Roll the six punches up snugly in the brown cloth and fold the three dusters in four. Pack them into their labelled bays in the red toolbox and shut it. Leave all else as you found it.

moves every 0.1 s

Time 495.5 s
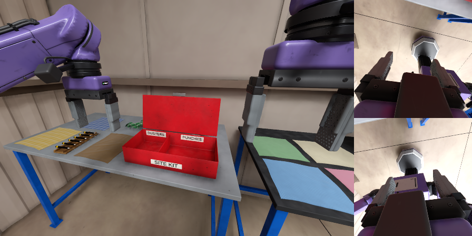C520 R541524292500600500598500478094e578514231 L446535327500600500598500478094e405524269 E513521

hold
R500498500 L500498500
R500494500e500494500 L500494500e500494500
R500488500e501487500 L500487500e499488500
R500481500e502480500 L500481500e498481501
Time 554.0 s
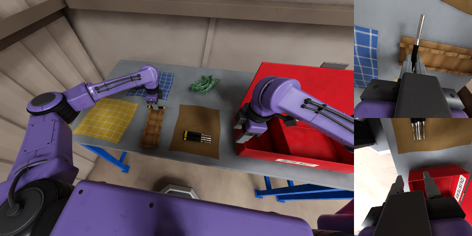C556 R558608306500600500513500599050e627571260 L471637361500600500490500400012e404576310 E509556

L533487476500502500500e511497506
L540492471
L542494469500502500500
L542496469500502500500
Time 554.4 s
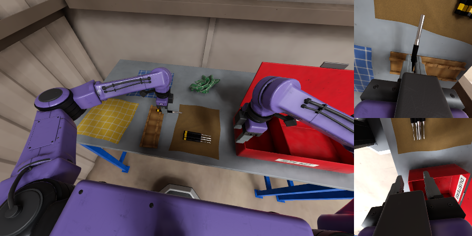C556 R558608306500600500513500599050e627571260 L485634351500600501488500401012e409574313 E509556

L541497470500502500500e522497509
L541499470499502500500e525500509
L541500470499502499500e528500509
L541502469500502499500e529500508
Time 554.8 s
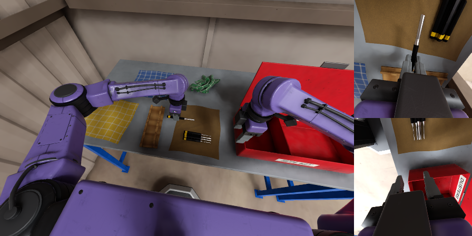C556 R558608306500600500513500599050e627571260 L500633340500600500485500401012e419573316 E509556

L541504469500502499500e530502507
L541506469500502500500e533503506
L540507471500502500500
L533509476500502500500
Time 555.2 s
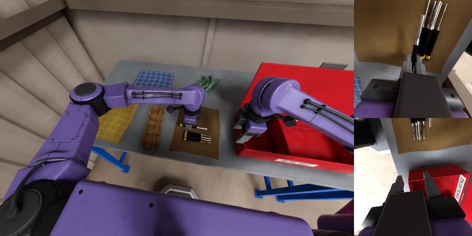C556 R558609306500600500513500599050e627571260 L515636329499600500483500401012e431574319 E509556

L524512482
L513513490500501499500
L505512496
L500510499
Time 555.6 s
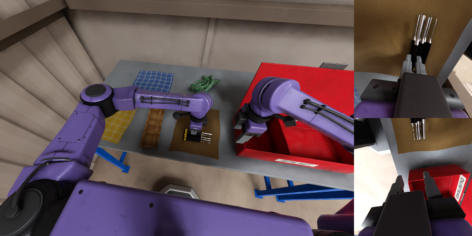C556 R558609306500600500513500599050e627571260 L520641325500600500482500402012e437576319 E509556

L499508500e498509499
L500505500e500506500
L500503500e500503500
L500501500e500501500
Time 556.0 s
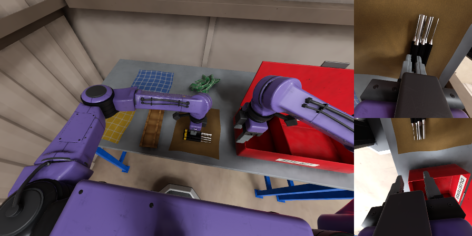C556 R558608306500600500513500599050e627571260 L520642325500600500481500402012e437577319 E509556

R500499500
hold
hold
hold
L500500500500500500510
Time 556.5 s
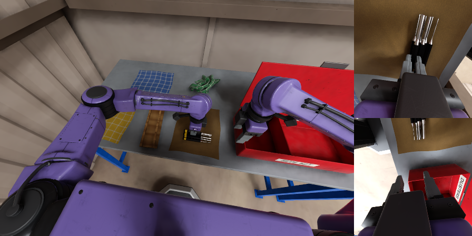C556 R558608306500600500513500599050e627571260 L520643325500600500481500402012e437578319 E509556

L500500500500500500505
hold
hold
hold
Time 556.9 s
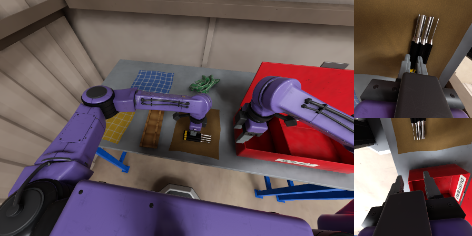C556 R558608306500600500513500599050e627571260 L520643326500600500481500402017e437578319 E509556

hold
R499502500500500500480 L500499500
R497506500 L500497500
R494512499 L500494500
R492518499500501500500 L500491499
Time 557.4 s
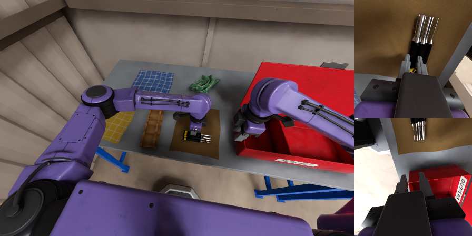C556 R557610306500600500513500599030e626572260 L520642326500600500481500402017e437577319 E509556

R487524498 L499489499
R484526498500502500500 L499489500
R488519498 L499492500
R494509499 L500496500
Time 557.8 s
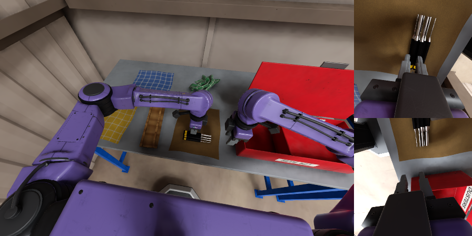C556 R553619305500600500515500599030e625575264 L520638325500600500482500402017e436574319 E509556

hold
hold
hold
R489509499500501500500e495508508 L494496494500500500513
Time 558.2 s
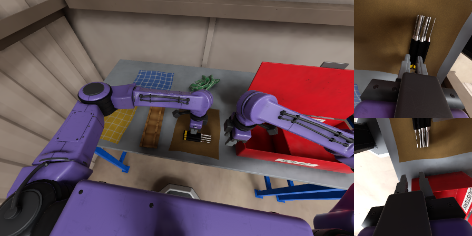C556 R552619305500600500515500599030e625576264 L520638325500600500481500402017e436574319 E509556

R479518497500502500500e488514516 L488493488
R471525495500502500500 L481491481
R471526494500502500500 L477493477e479494498
R475527494e491511513 L476498474e477498497
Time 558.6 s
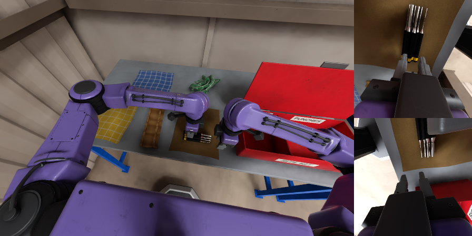C556 R544627303500600500518500598030e620581270 L514635319500600500482501402030e431572319 E509556

R481528494e489516510 L478502475e479501497
R487526495e492517505 L481508477e482503497
R491525495 L483514480e485506497
R494519497 L486515484e490509497
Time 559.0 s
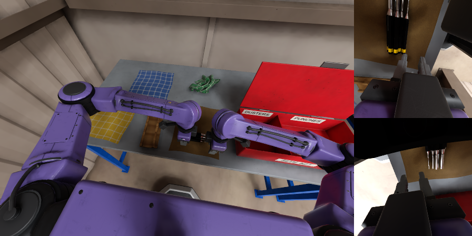C556 R538636302500600500518500598030e617587273 L508637312500600501481501402030e424573318 E509556

R496515498 L489514488
R498510498 L493511491
R500506499 L496507495
R500503499
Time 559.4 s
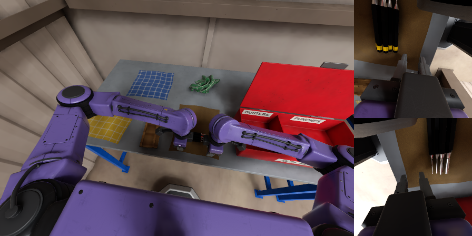C556 R537642301500600500518500598030e616589272 L504642307500600500482500402030e421575317 E509556

L500501499
hold
hold
R500500500 L500501500
R500501500
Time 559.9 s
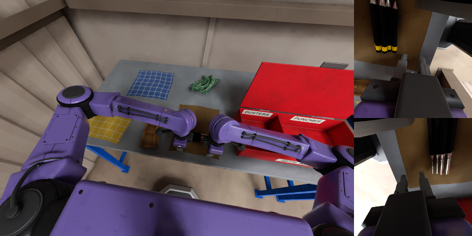C556 R537642301500600500518500598030e616590272 L504642307500600500482500402030e421576317 E509556

R500503500 L500503500
R500505500 L500505500
R500507500 L499507500
R500508499 L499508500
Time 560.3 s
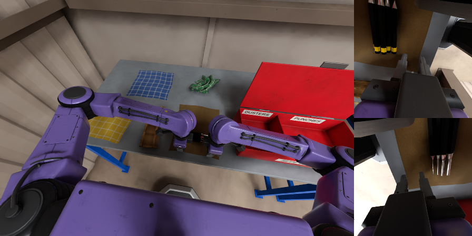C556 R537644301500600500518500598030e616590272 L504644307500600500481500402030e421576317 E509556

R500509499 L500509500
R500509499 L500509500
R500508500 L500508500
R500507500 L500507500
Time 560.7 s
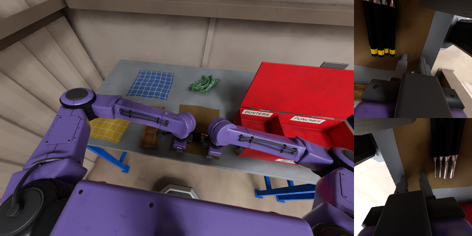C556 R537647300500600500518500598030e616592271 L503647307500600500481500402030e421578317 E509556

R500505500
L500503500
hold
hold
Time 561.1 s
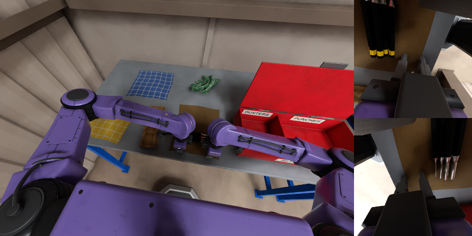C556 R537648301500600500518500598030e616592272 L504648307500600500481500402030e421579317 E509556

R500502502500500500497e499505499 L500502502500500500497
R501502503 L500502503
R501502504500500500497 L501502504500500500497
R501502505 L501502505
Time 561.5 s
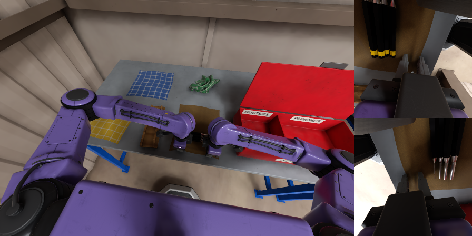C556 R537648302500600500518500598025e616593272 L504648308500600500481500402025e422579317 E509556

R501502505500501500497 L501502506500500500497
R501502505 L501502506
R501502505500500500497 L501502505500500500497e500505499
R501502505 L500502505
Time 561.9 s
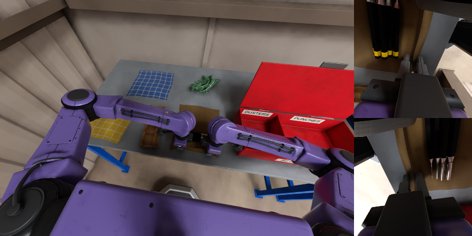C556 R537648303500600500518500598019e615593272 L504648310500600500481500402019e422579317 E509556

R501502503500500500497 L500502504500499500497
R501502502
R501502501500500500497 L500502501500500500497
hold
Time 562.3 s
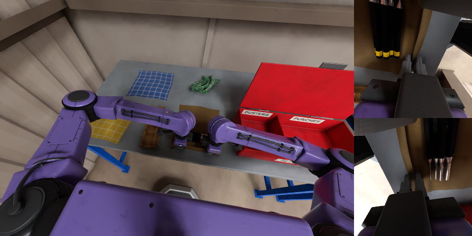C556 R537648304500600500518500598014e615593272 L504648310500600500481500402014e422580317 E509556

R501502501500500500497 L500502501500500500497
hold
R501502501500500500497 L500502501501500500497
hold
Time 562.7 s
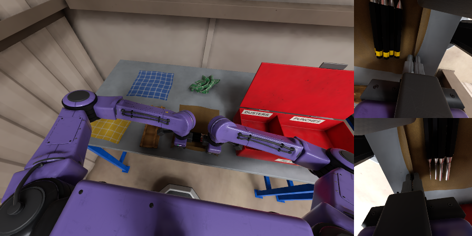C556 R537648304500600500518500598007e615593272 L504648310500600500481500402006e422580317 E509556

R500502500500500499497 L500502501500500500497
hold
R500502500
hold
